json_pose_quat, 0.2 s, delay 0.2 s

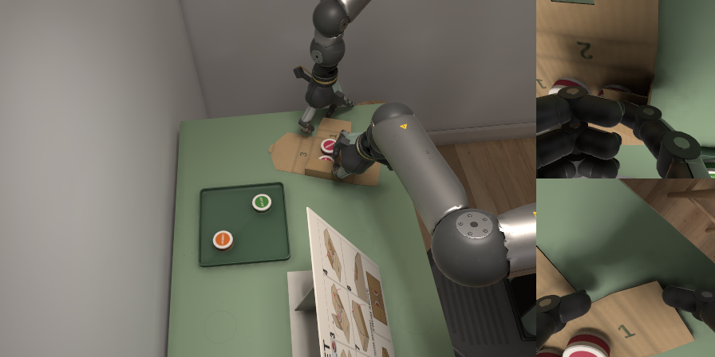R 567 -267 12, 5 4 -100, -69 -72 -7, 53, tips 0 -35 132, 23 103 129, 0 35 134, -23 102 130. L 535 -108 41, 33 -34 -88, 36 91 -22, 0, tips 0 0 145, 23 -11 108, 0 -11 108, -23 -11 108. Camera 642 550 955, 5 -57 -82, -100 0 -6
{"right": {"position": [0.567, -0.267, 0.012], "rotation": [0.030, -0.927, 0.374, -0.015], "gripper": 0.053, "thumb": [0.000, -0.035, 0.132], "index": [0.023, 0.103, 0.129], "middle": [0.000, 0.035, 0.134], "ring": [-0.023, 0.102, 0.130]}, "left": {"position": [0.535, -0.108, 0.041], "rotation": [0.197, 0.158, 0.956, -0.146], "gripper": 0.000, "thumb": [0.000, 0.000, 0.145], "index": [0.023, -0.011, 0.108], "middle": [0.000, -0.011, 0.108], "ring": [-0.023, -0.011, 0.108]}}

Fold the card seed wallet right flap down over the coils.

{"right": {"position": [0.566, -0.273, 0.005], "rotation": [0.030, -0.926, 0.375, -0.014], "gripper": 0.052, "thumb": [0.000, -0.036, 0.132], "index": [0.023, 0.102, 0.129], "middle": [0.000, 0.034, 0.133], "ring": [-0.023, 0.104, 0.128]}, "left": {"position": [0.537, -0.105, 0.033], "rotation": [0.195, 0.158, 0.958, -0.142], "gripper": 0.009, "thumb": [0.000, 0.015, 0.151], "index": [0.023, -0.011, 0.109], "middle": [0.000, -0.012, 0.108], "ring": [-0.023, -0.011, 0.109]}}
